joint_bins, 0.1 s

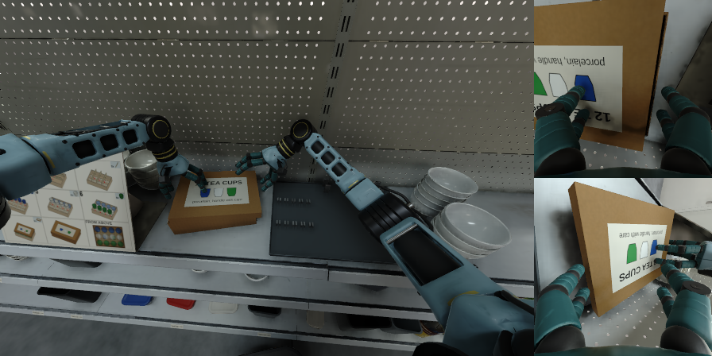R joints 62 18 -42 63 89 -83 -60, 593 -30 117, -1 74 -68, 1 68 74, 100, tips 19 -59 131, 19 58 131, -19 58 131, -19 -58 131. L joints 108 28 -120 65 118 -75 -60, 590 192 96, 0 -10 -100, 0 100 -10, 100, tips 19 58 131, 19 -58 131, -19 -57 131, -19 58 131. Torso joints 767. Base. Head -8 42. Camera 138 -12 524, 73 -11 -67, -15 -99 0

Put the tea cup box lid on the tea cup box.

125 128 127 127 127 131 125 229 128 128 128 128 128 128 128 128 128 128 128 128 128 126 128 127 127 128 129 228 128 128 128 128 128 128 128 128 128 128 128 128 128 128 128 128 128 128
